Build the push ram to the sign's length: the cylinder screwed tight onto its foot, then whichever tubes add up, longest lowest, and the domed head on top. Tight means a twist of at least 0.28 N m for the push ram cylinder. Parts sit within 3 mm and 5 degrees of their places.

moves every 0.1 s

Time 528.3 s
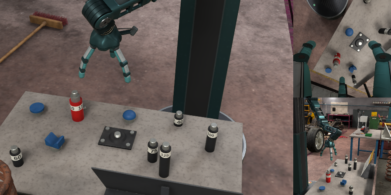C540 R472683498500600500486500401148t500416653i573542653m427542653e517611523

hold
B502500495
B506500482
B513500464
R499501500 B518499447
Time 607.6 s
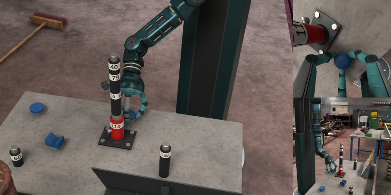C540 R489730493495595469515531594038t500473653i524514653m476514652e539636545

Rt500515494i482490492m518490492
Rt500524488i471483482m529483482
Rt500529484i465480475m535480476
Rt500530484i465480475m535479475
Rt500529484
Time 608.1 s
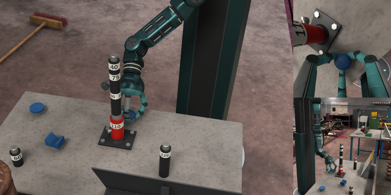C540 R489731493495595469515531594033t500476651i521512651m478513651e539636545

hold
hold
R500493500
R501485500
R500471500500501500500
R501460500
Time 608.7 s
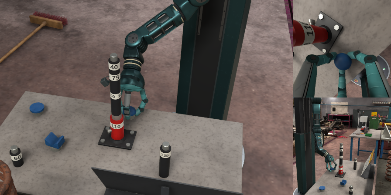C540 R489724493495595469516531594033t500476651i521512651m478513651e544637547

R500450500500502500500
R501446500
R500444499500501500500
R500444498501501500500
R500444497
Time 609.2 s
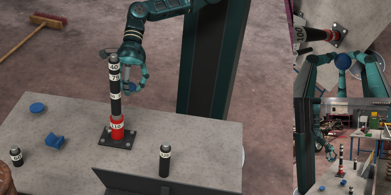C540 R489697493494595470518530594033t500476651i521512651m478513651e556637551

R500444497500501500500
R500444497
R500444496500501500500
R499444495
R499444493
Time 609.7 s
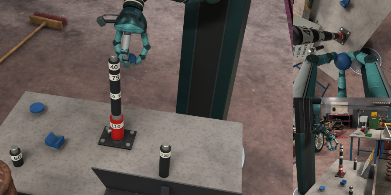C540 R489668491494595471519530594033t500476651i521512651m478513651e554637551

R498445488
R495449483500499499500
R490458475501498499500
R486468468501497500500
R482482464
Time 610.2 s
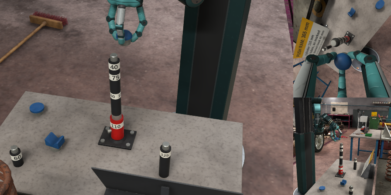C540 R486645482494596472518529594033t500476651i521512651m478513651e535635540

R481495465500498500500
R487506476
R493510489
R498508498
hold
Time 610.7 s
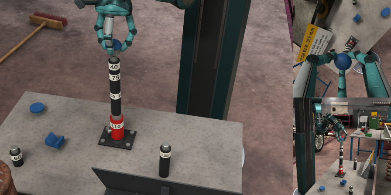C540 R480645470495596472515528595033t500476651i521512651m478513651e529633534

hold
hold
hold
hold
R500501500
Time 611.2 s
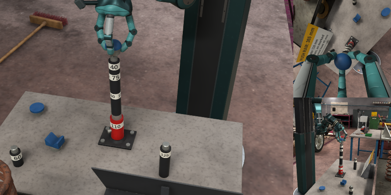C540 R480645470495596472515529595033t500476651i521512651m478513651e529633534

R500503500
R500505500
R500507500
R500509500
R500510500
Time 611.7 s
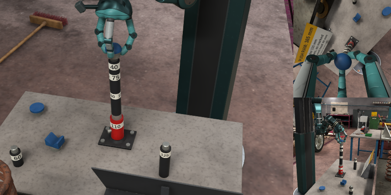C540 R480649470495596472515529595033t500476651i521512651m478513651e530634535

R501509500
R501508500
R500505500
hold
hold
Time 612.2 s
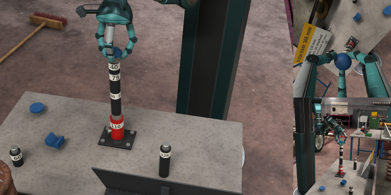C540 R480651470495596471515529594033t500476651i521512651m478513651e532634536

hold
R500500500
hold
hold
Ri465480474m536479474
hold
R500500500
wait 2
Rt500521490i474485484m527484484
R500501500t500506498i492495497m509495497
Rt500499500i501500500m499500500
Rt500499500
Rt500499500i501501500m499501500
Rt500498500i501501500m499501500
Rt500494500i506503500m494503500
R500501500t500485500i513507500m487507500
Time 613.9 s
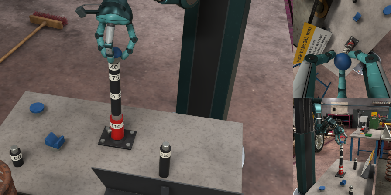C540 R480652470495596472515529595041t500471652i525514652m475515651e532634536

Rt500482501i516509501m484509501
Rt500483501i516509501m485509501
hold
hold
Rt500498500
